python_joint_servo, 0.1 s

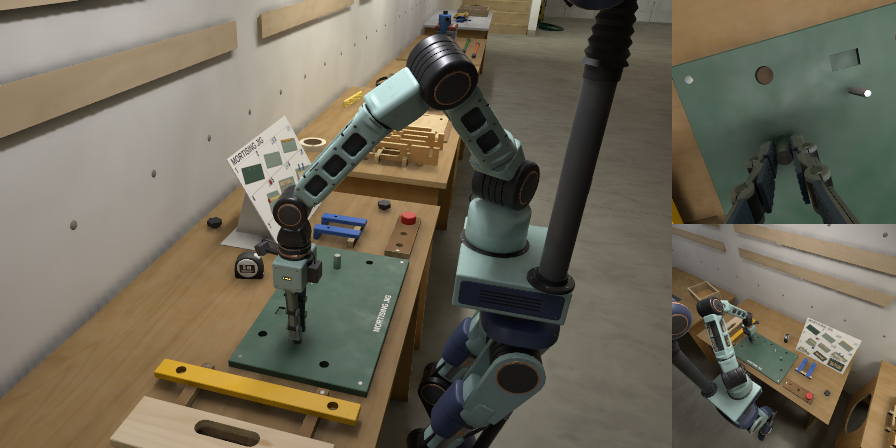R joints -62 41 -34 111 35 39 6, 405 259 896, -1 -1 -100, 0 -100 1, 18. Torso joints 401. Base. Camera 92 1099 1615, 24 -85 -47, -96 -28 2
arm.servo_j([-1.074, 0.707, -0.587, 1.939, 0.603, 0.686, 0.113])
arm.gripper.move(0.018)
torso.move(0.401)
base.move(0.000, 0.000, 0.000)

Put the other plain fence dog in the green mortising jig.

arm.servo_j([-1.073, 0.709, -0.586, 1.939, 0.604, 0.685, 0.112])
arm.gripper.move(0.036)
